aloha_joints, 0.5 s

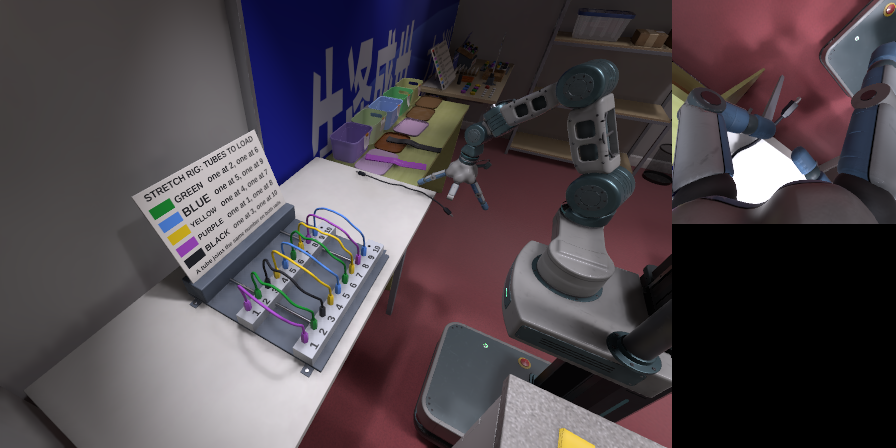R joints 91 -68 25 116 -3 34 -111, 408 -299 834, 10 1 -99, 0 100 1, 33, tips 0 -26 129, 124 0 138, 0 26 128, -124 0 138. Torso joints 559. Base. Camera 326 731 1515, 37 -66 -66, -87 -49 1
[1.586, -1.179, 0.432, 2.026, -0.055, 0.591, -1.944, 0.20, 0.000, -0.026, 0.129, 0.124, 0.000, 0.138, 0.000, 0.026, 0.128, -0.124, 0.000, 0.138, 0.559, 0.000, 0.000, 0.000]

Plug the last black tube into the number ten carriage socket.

[1.586, -1.179, 0.432, 2.026, -0.055, 0.591, -1.944, 0.99, 0.000, -0.090, 0.159, 0.094, 0.000, 0.158, 0.000, 0.088, 0.159, -0.093, 0.000, 0.158, 0.559, 0.000, 0.000, 0.000]
